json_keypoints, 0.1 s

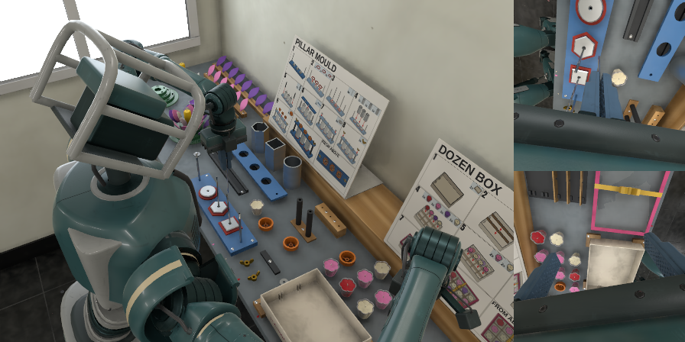R 395 -388 231, 0 0 -100, -94 -34 0, 110. L 332 234 171, 0 0 -100, 100 0 0, 3. Base. Camera -43 -654 992, 35 66 -66, 88 -48 -1
{"right": {"points": [395.1, -387.9, 351.0, 456.4, -365.7, 231.0, 334.2, -410.1, 230.9]}, "left": {"points": [332.3, 233.0, 290.9, 343.8, 233.5, 171.0, 321.0, 233.5, 170.9]}, "base": [0.0, 0.0, 0.000]}

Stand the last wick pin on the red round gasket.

{"right": {"points": [394.5, -386.8, 351.7, 455.9, -364.7, 231.8, 333.7, -409.2, 231.6]}, "left": {"points": [331.9, 234.1, 290.9, 342.1, 234.4, 170.9, 322.1, 234.4, 170.9]}, "base": [-7.6, 16.6, 0.000]}
